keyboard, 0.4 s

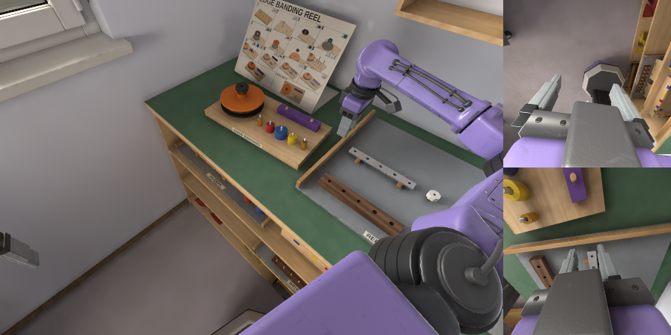R 281 488 526, 0 100 1, 68 -1 74, 39. L -433 432 104, 0 100 0, 85 0 52, 94. Base. Head -31 52. Camera 1382, 0 79 61, 100 0 0

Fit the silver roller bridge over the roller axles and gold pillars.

R> d65 f13 s58 e1
